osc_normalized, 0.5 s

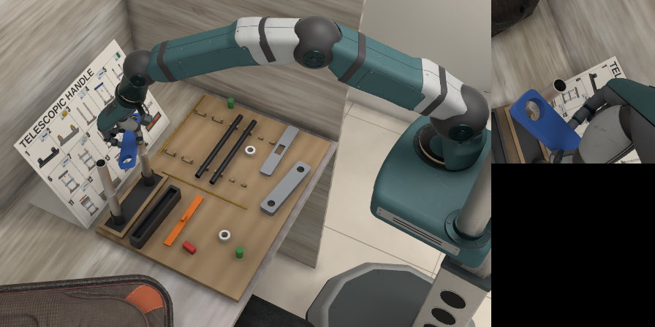R 679 336 299, -17 -18 -97, 80 55 -24, 20, tips 16 21 124, 15 67 125, 7 45 63. Base. Camera -82 989 1456, 34 -51 -79, -83 -56 1

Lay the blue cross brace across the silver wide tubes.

[0.117, 0.050, -0.005, 0.157, 0.083, -0.410, 0.91, 0.000, 0.000, 0.000, 0.000, 0.000, 0.000, 0.000, 0.000, 0.000, 0.000, 0.000, 0.000]
